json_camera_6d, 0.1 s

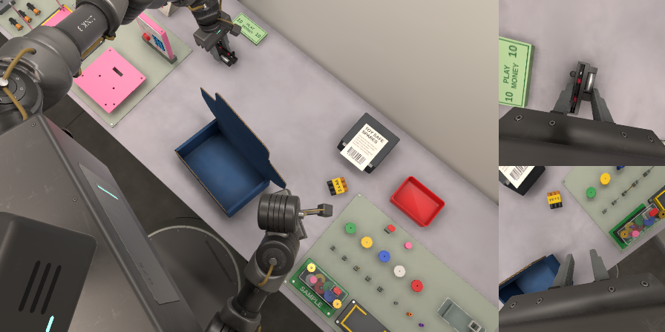R 104 126 1047, 22 18 96, 32 91 -24, 30. L -85 -346 1341, 18 40 90, -66 72 -19, 34. Base. Camera 1222, -1 -26 -97
{"right": {"position": [0.104, 0.126, 1.047], "rotation": [0.920, -0.364, -0.148, 0.323, 0.915, -0.243], "gripper": 0.030}, "left": {"position": [-0.085, -0.346, 1.341], "rotation": [0.726, 0.563, -0.394, -0.664, 0.722, -0.191], "gripper": 0.034}, "base": [0.000, 0.000, 0.000]}

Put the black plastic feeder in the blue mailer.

{"right": {"position": [0.104, 0.126, 1.046], "rotation": [0.919, -0.365, -0.148, 0.323, 0.914, -0.244], "gripper": 0.031}, "left": {"position": [-0.092, -0.357, 1.298], "rotation": [0.737, 0.551, -0.391, -0.651, 0.733, -0.195], "gripper": 0.028}, "base": [0.000, 0.000, 0.000]}
